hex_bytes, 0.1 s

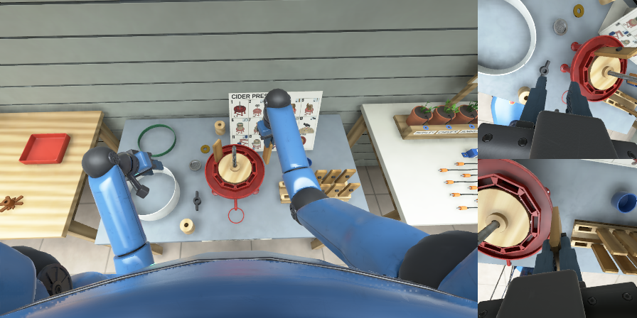R 115 746 480, 0 100 0, 94 0 34, 11. L -275 681 338, 20 90 38, 89 -33 31, 30. Base. Camera 1029, 0 88 48, 100 0 0

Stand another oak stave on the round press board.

83C7C17E17FE7FF70BFFF800800800800800800AF8800800800
